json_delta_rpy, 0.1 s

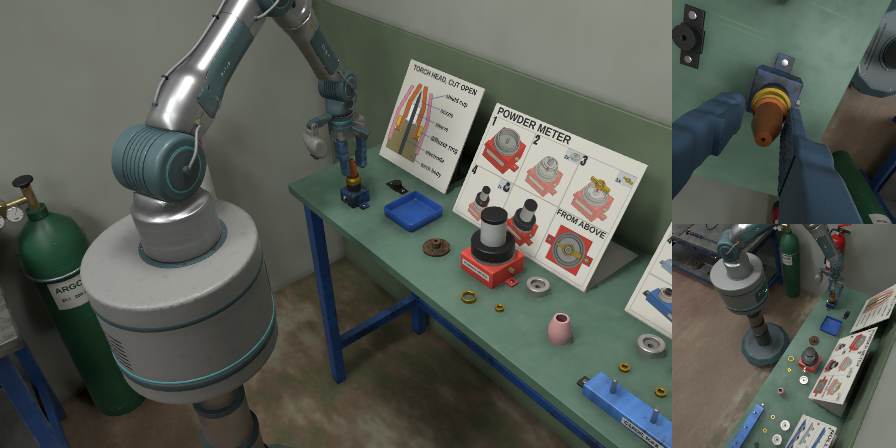R 590 174 108, 1 1 -100, -100 7 -1, 36. Camera -317 -992 1006, 48 65 -59, 76 -64 -11

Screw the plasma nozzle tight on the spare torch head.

{"arm": {"position": {"x": 0.9, "y": -2.9, "z": 0.5}, "rotation": {"roll": 0.0, "pitch": -0.1, "yaw": 12.2}}}
